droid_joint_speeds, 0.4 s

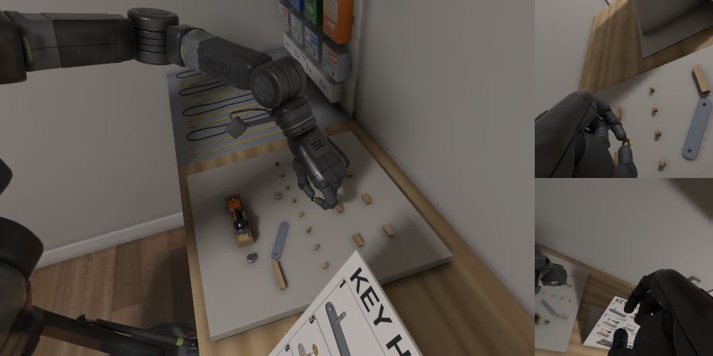R joints 134 7 -67 91 -81 113 -93, 298 47 563, 0 0 -100, 100 0 0, 11, tips 18 29 106, 17 65 108, 6 44 74, -10 40 66, -21 39 60. L joints 64 48 -75 90 82 -50 -17, 513 184 78, 0 1 -100, -59 80 1, 1, tips 18 -35 106, 18 -57 108, 6 -44 63, -10 -43 56, -22 -41 51. Torso joints 376. Base. Camera 472 -204 533, -8 71 -70, 99 -1 -12

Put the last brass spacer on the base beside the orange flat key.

[0.00, 0.00, 0.00, 0.00, 0.00, 0.00, 0.00, 0.88, 0.000, 0.000, 0.000, 0.000, 0.000, 0.000, 0.000, 0.000, 0.000, 0.000, 0.000, 0.000, 0.000, 0.000, 0.000, -0.14, 0.18, 0.11, 0.24, 0.79, -0.86, -1.93, 1.00, 0.000, 0.000, 0.000, 0.000, 0.000, 0.000, 0.000, 0.000, 0.000, 0.000, 0.000, 0.000, 0.000, 0.000, 0.000, 0.000, 0.000, 0.000, 0.000]
